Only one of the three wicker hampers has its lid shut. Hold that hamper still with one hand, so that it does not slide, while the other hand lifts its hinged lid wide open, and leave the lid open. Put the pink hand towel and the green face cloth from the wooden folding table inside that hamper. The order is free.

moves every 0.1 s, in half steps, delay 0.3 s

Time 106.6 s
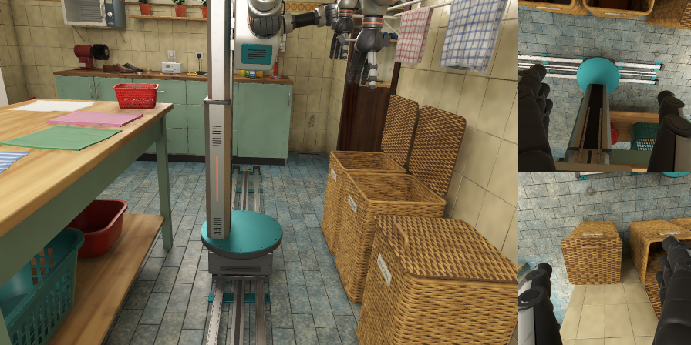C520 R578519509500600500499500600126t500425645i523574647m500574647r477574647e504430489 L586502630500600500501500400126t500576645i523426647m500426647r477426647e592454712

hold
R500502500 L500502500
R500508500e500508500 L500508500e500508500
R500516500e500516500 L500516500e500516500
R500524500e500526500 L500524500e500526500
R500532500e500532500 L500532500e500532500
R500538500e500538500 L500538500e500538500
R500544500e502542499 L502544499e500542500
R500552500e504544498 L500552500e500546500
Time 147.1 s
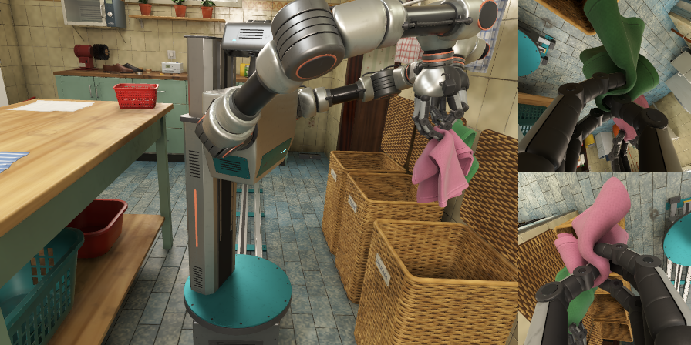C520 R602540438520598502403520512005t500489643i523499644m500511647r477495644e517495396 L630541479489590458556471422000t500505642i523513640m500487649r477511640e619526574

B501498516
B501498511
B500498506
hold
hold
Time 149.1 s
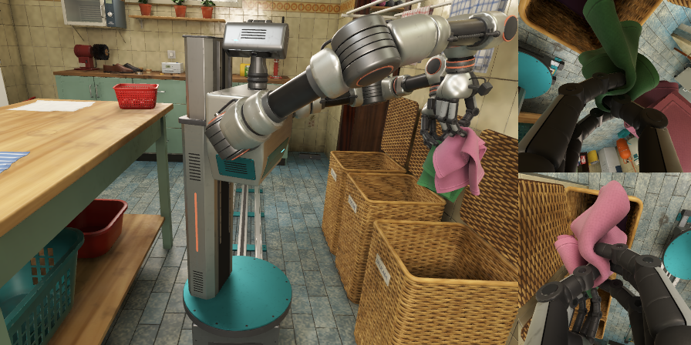C520 R629543461522598504405522477005t500489643i523499644m500511647r477494644e546499410 L637565496496593464552472420000t500505642i523513640m500487649r477511640e614535591

R534532525493468494500 L505604511508514493500
R522560517491470495500 L503598507508514493500
R515586509491470495500e513532488 L502588504508512493500
R505602502493472494500e508534477 L500584500508512493500
R500606500494474496500e507538474 L500582500508512493500e501524491
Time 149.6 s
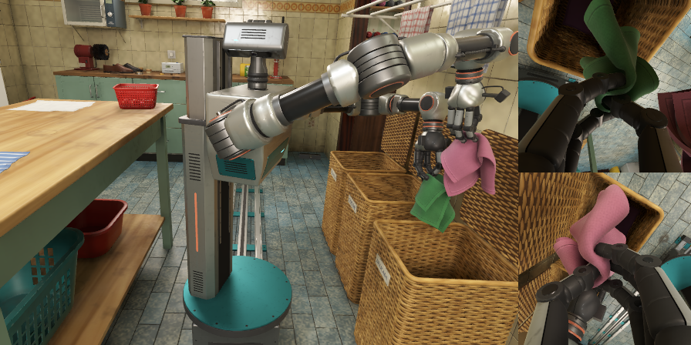C520 R642550470524597505418523447005t500489643i523499644m500511647r477494643e558506423 L640594501499596473539475411000t500505642i523513640m500487649r477512640e615548595

R498608501494476496500 L500582500509510494500
R500606500494478496500 L500582500507510495500
R499608498497486497500 L499584498507512495500
R500608500 L499582498506512493500
R500608500500498500500 L499582498507510495500
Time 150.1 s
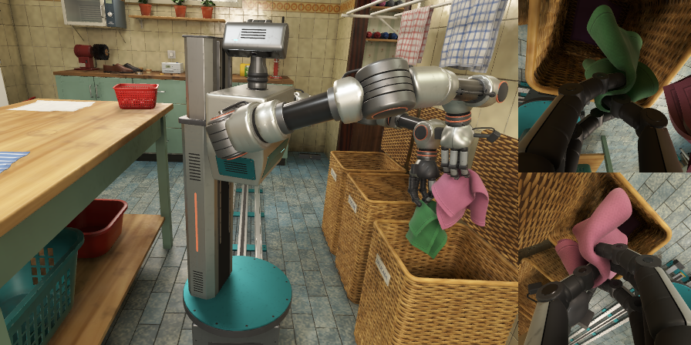C520 R643579471527596505435521427005t500489643i523499644m500512647r477494643e561516418 L640617501502598480527480406000t500504642i523513640m500487649r477512640e615556593

R500606500 L500584500509510494500
R500608500 L500584500509512494500
R500608500e514550507 L497582499507512495500
R500608500 L498584501507510495500t500479486
R500606500 L500582500507512495500
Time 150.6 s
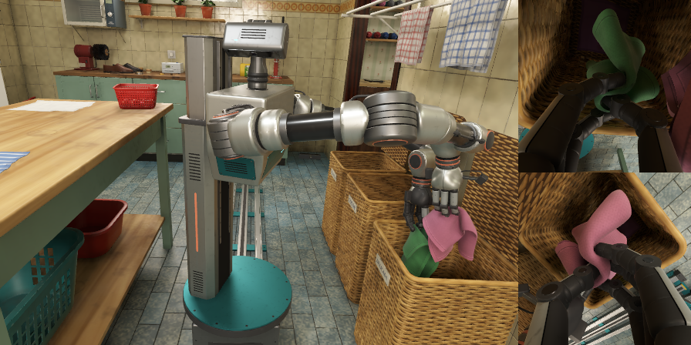C520 R643608471527596505438521424005t500489643i523499644m500512647r477494643e565530416 L640640501505599487516486402000t500504642i523513640m500487649r477512640e615566588

R498608501 L500582500509512494500
R500608500 L499584498509510494500
R500606500 L499584498507510495500
R500606500 L500582500507512497500
R500608500 L500582500
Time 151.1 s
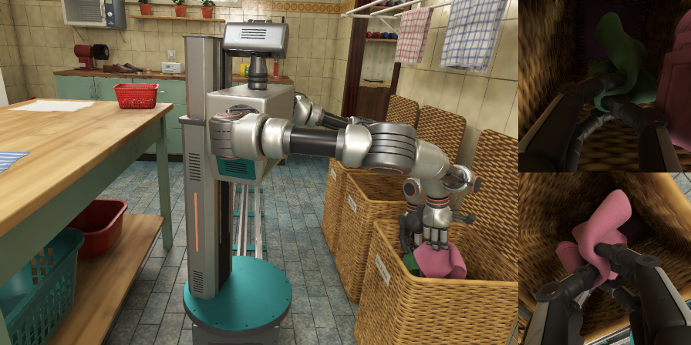C520 R643635471526596505438521424005t500489643i523499644m500512647r477494643e569546419 L640660501507600493506493400000t500504642i523513640m500486649r477512639e613576581

R499606498 L498582501501502497500
R498596501 L500574500
R500584500 L500564500
R500566500 L500552500
R500550500 L500540500
